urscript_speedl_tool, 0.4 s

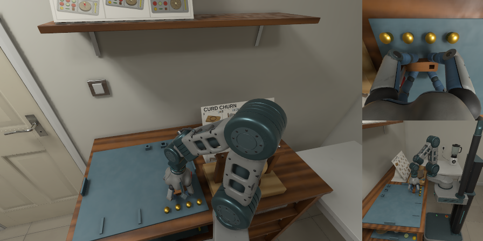R -12 677 367, 0 100 0, -85 0 52, 38, tips 0 -27 156, 29 0 157, 0 30 157, -29 0 157. Base. Head -13 38. Camera 708, 0 62 79, 100 0 0

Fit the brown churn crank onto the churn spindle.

speedl(in_tool([-0.024, -0.021, -0.133, 0.00, 0.00, 0.00]), a=5)
rq_move(218)
set_thumb([0.000, 0.000, 0.000])
set_index([0.000, 0.000, 0.000])
set_middle([0.000, 0.000, 0.000])
set_ring([0.000, 0.000, 0.000])
set_base([0.000, 0.000, 0.000])
set_head([0.00, 0.00])
